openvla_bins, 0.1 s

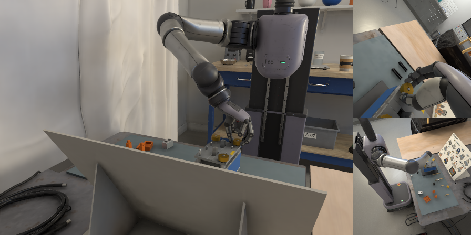R 169 62 710, 0 95 31, 90 14 -41, 18, tips 12 25 104, 20 54 105, 5 56 105, -8 37 46. Base. Camera 1146, 0 -95 -31

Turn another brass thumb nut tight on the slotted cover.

128 128 128 128 128 128 60 128 127 128 128 130 128 128 129 128 128 128 128 128 128 128
